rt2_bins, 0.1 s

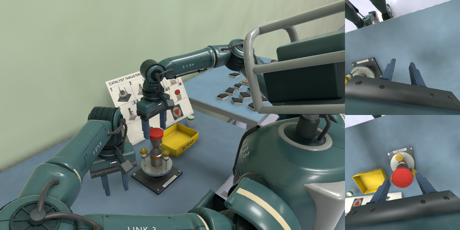R 463 -3 207, 0 0 -100, 0 100 0, 69. L 385 231 177, 0 0 -100, 46 89 0, 37. Base. Camera -29 497 672, 55 -67 -50, -77 -64 0

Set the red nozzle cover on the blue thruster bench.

0 128 127 126 128 128 128 94 128 128 128 128 128 128 169 128 128 128
